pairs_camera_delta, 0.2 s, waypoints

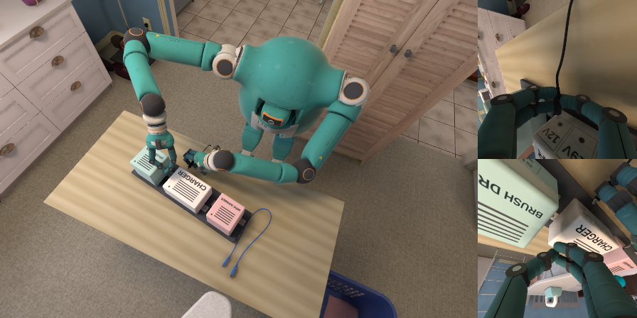R -262 34 850, 0 85 53, 99 -9 13, 0, tips 0 -6 144, 12 2 146, -12 2 146. L -194 18 972, -61 5 79, 57 72 39, 4, tips 0 12 129, 12 -9 130, -12 -11 131. Base. Camera 1752, 7 -47 -88

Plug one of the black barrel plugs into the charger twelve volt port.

R: position x=+0 y=+0 z=+0 thumb thumb_x=+0 thumb_y=+0 thumb_z=+0 index index_x=+0 index_y=-1 index_z=+0 middle middle_x=+0 middle_y=-1 middle_z=+0 | L: position x=+0 y=+0 z=+0 grip=-4 thumb thumb_x=+0 thumb_y=-8 thumb_z=-4 index index_x=+0 index_y=+5 index_z=-3 middle middle_x=+0 middle_y=+7 middle_z=-4
